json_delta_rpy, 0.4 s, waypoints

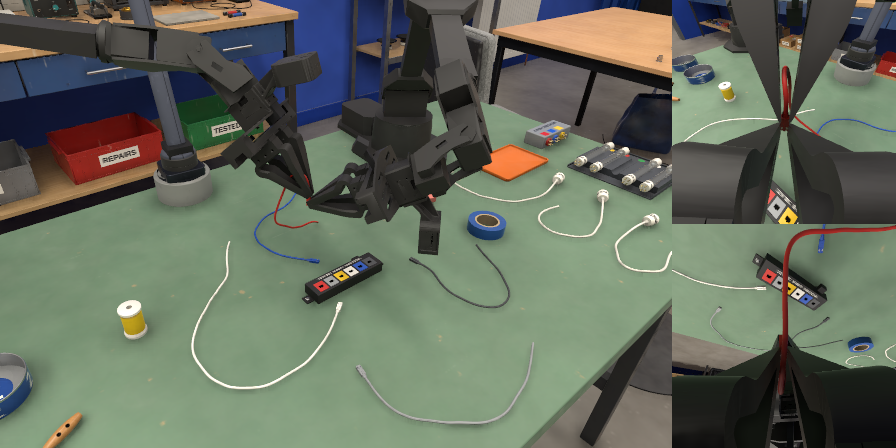R 340 71 957, 50 41 -76, -69 73 -6, 5. L 351 80 936, -60 -65 -47, -70 71 -8, 5. Camera 816 -196 1268, -69 46 -56, 54 84 1

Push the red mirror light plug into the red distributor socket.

{"right": {"rotation": {"roll": -0.1, "pitch": 0.1, "yaw": 0.0}, "grip": 0.01}, "left": {"position": {"x": 0.1, "y": 0.0, "z": 0.0}, "rotation": {"roll": 0.1, "pitch": -0.1, "yaw": -0.1}, "grip": 0.31}}
